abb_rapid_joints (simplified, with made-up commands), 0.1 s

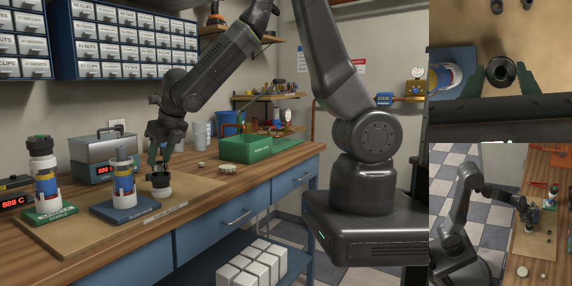R joints 1 33 102 -34 28 -115, 576 -120 120, 34 -27 -90, -62 -79 0, 48. Torso joints 499. Base. Camera 409 684 321, 1 -98 -19, -100 0 -3
MoveAbsJ [0.8,33.3,101.7,-33.9,28.2,-114.8], v10, fine, tool0;
g_MoveTo 47.8;
Set_torso [499.0];
Set_base [0.0,0.0,0.0];

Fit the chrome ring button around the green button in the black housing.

MoveAbsJ [1.0,34.1,102.3,-35.3,27.0,-113.4], v60, fine, tool0;
g_MoveTo 43.0;
